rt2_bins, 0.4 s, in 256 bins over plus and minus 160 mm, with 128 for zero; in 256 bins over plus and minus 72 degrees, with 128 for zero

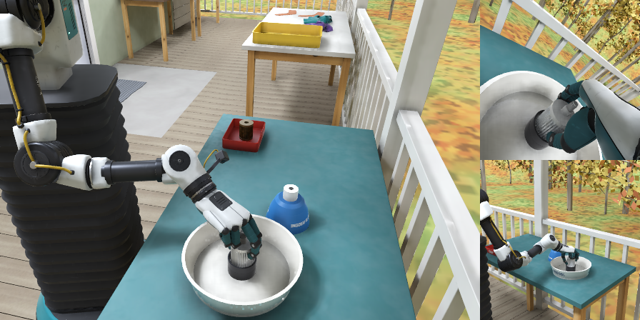R 485 -493 77, 22 -19 -96, 67 -68 29, 46, tips 14 15 124, 24 76 125, 6 76 125, -10 43 56, -22 41 51. Base. Camera 410 -1043 642, 10 84 -53, 99 -10 2

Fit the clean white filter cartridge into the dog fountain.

0 128 128 127 128 128 128 120 127 111 130 129 138 129 128 138 130 128 128 128 128 128 128 128 128 128
